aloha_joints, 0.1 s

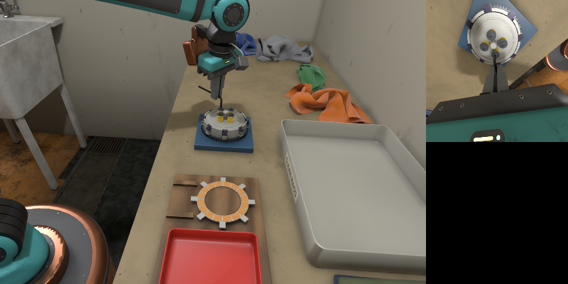R joints -1 3 101 8 76 -115, 685 37 120, 0 13 -99, -92 -40 -5, 4. Camera 421 -573 460, 31 73 -61, 93 -37 4
[-0.012, 0.054, 1.758, 0.136, 1.325, -2.006, 0.03]

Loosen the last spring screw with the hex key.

[-0.010, 0.062, 1.748, 0.114, 1.383, -2.480, 0.00]
